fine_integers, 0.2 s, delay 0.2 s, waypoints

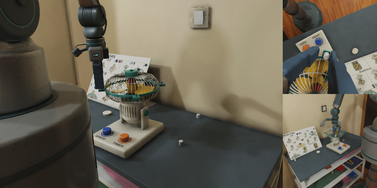R 351 301 228, 2 5 -100, 44 89 6, 30. Base. Camera 12 -460 464, 54 77 -33, 81 -59 -4
35132,30079,22824,7154,30470,853,3030,0,0,0

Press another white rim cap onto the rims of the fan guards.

36928,27416,27871,7151,30477,724,2934,95,3,0
